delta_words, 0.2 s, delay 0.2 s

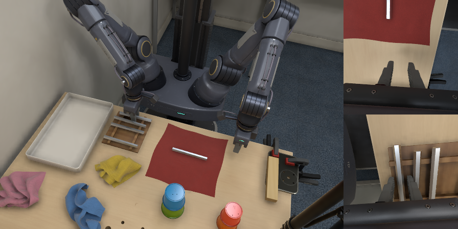R -95 962 794, 0 100 0, -28 1 -96, 26. L 291 896 619, 0 100 0, 31 0 95, 30. Base. Camera 988, 4 76 64, 100 -6 0

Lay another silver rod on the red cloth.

R down 2 tipaway 0 close 7 L right 0 tipaway 0
